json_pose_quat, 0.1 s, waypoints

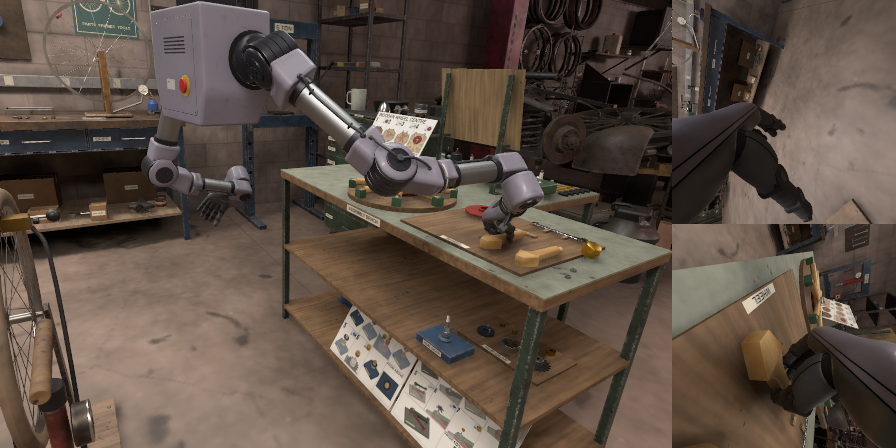R 567 -549 834, 60 -12 -79, 19 98 0, 19, tips 15 30 124, 22 64 125, 5 64 125, -12 41 58, -27 38 53. L 188 446 668, -52 1 -85, -22 -97 12, 96, tips 15 12 123, 26 -105 124, 5 -106 125, -16 -106 122, -40 -102 103. Base. Camera -502 -1049 1232, 63 70 -33, 75 -66 4
{"right": {"position": [0.567, -0.549, 0.834], "rotation": [0.319, 0.088, 0.943, -0.031], "gripper": 0.019, "thumb": [0.015, 0.030, 0.124], "index": [0.022, 0.064, 0.125], "middle": [0.005, 0.064, 0.125], "ring": [-0.012, 0.041, 0.058], "little": [-0.027, 0.038, 0.053]}, "left": {"position": [0.188, 0.446, 0.668], "rotation": [0.029, 0.954, -0.124, -0.271], "gripper": 0.096, "thumb": [0.015, 0.012, 0.123], "index": [0.026, -0.105, 0.124], "middle": [0.005, -0.106, 0.125], "ring": [-0.016, -0.106, 0.122], "little": [-0.040, -0.102, 0.103]}, "base": [0.000, 0.000, 0.000]}

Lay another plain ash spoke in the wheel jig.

{"right": {"position": [0.567, -0.550, 0.898], "rotation": [0.318, 0.088, 0.943, -0.031], "gripper": 0.005, "thumb": [0.019, 0.060, 0.111], "index": [0.021, 0.048, 0.119], "middle": [0.005, 0.049, 0.118], "ring": [-0.011, 0.041, 0.057], "little": [-0.027, 0.039, 0.051]}, "left": {"position": [0.189, 0.445, 0.668], "rotation": [0.031, 0.955, -0.125, -0.268]}}
